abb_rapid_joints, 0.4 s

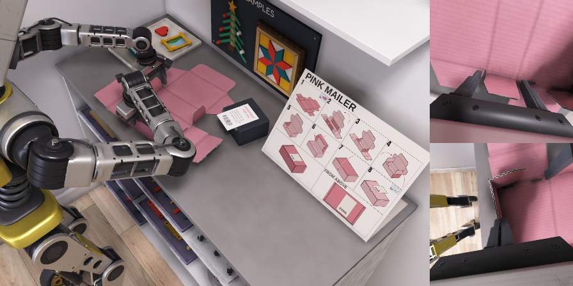R joints 64 22 -80 102 69 -79 -19, 394 14 52, 2 27 -96, 100 8 4, 3. L joints 72 19 -83 61 77 -78 -44, 557 109 26, 4 -9 -100, -100 -8 -3, 83. Torso joints 457. Base. Camera -92 -868 1090, 45 46 -77, 71 -70 -1
T_ROB_R: MoveAbsJ [64.0,22.2,-80.1,101.6,69.1,-79.0,-18.9], vmax, fine, tool0;
T_ROB_R: g_MoveTo 2.6;
T_ROB_L: MoveAbsJ [72.3,19.5,-83.3,61.1,77.4,-77.7,-44.0], vmax, fine, tool0;
T_ROB_L: g_MoveTo 83.0;
Set_torso [457.3];
Set_base [0.0,0.0,0.0];

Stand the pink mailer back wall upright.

T_ROB_R: MoveAbsJ [63.0,21.9,-80.8,100.2,68.9,-78.1,-19.9], vmax, fine, tool0;
T_ROB_R: g_MoveTo 0.0;
T_ROB_L: MoveAbsJ [72.0,19.6,-83.3,61.3,77.0,-77.2,-44.0], vmax, fine, tool0;
T_ROB_L: g_MoveTo 57.0;
Set_torso [456.5];
